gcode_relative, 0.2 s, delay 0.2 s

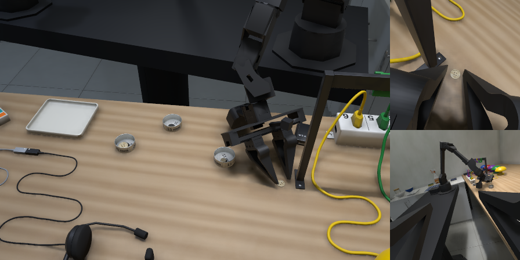R 325 -196 228, -17 99 -4, 99 17 -1, 66. L 506 456 15, 52 49 -70, 68 -73 -1, 23. Camera 933 457 510, -68 -25 -69, -33 94 -2

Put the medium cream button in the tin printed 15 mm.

T2 G91 G1 X0.0 Y0.0 Z0.0 A0.0 B0.0 C0.0 S22.8
